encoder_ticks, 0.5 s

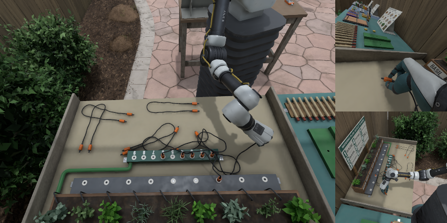R joints 26 19 78 57 -75 -33, 549 -244 69, -4 32 -95, 83 54 15, 3, tips 15 34 125, 16 59 126, 6 45 65, -10 42 57, -22 41 53. Torso joints 455. Base. Camera 729 -700 758, -54 16 -83, 34 94 -4
2339,2270,2930,2701,1192,1671,3,15,34,125,16,59,126,6,45,65,-10,42,57,-22,41,53,455,0,0,2048

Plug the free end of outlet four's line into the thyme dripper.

2362,2307,2929,2687,1273,1381,0,16,42,123,16,52,123,6,45,65,-10,43,57,-21,41,53,455,0,0,2048
